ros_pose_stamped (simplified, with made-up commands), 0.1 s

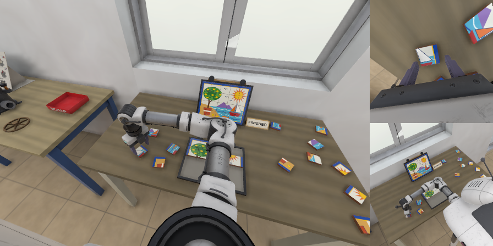R 591 341 42, 0 -1 -100, 92 -40 1, 66. Base. Camera 248 21 633, 68 18 -71, 26 -97 0
pose: {position: {x: 0.5914, y: 0.3410, z: 0.0417}, orientation: {x: 0.835, y: 0.550, z: 0.000, w: 0.003}}
gripper: {position: 0.0659}
base: {forward: 0.0000, left: 0.0000, turn_left: 0.000}

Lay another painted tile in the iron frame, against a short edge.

pose: {position: {x: 0.5891, y: 0.3519, z: 0.0383}, orientation: {x: 0.840, y: 0.543, z: 0.002, w: 0.000}}
base: {forward: -0.0002, left: -0.0002, turn_left: 0.000}
